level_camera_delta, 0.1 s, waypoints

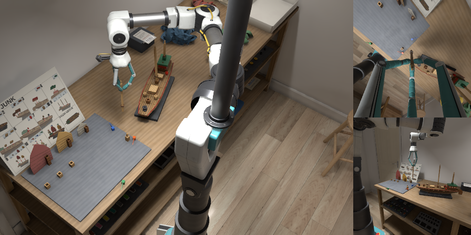R -178 1232 1221, 0 100 0, 36 0 93, 5, tips 0 -11 199, 9 5 199, -6 3 200. Base. Camera 1524, 3 76 65, 100 -5 0

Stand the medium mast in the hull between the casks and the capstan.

R570501580500492499495t500505498i496495498m501499500 B500500500
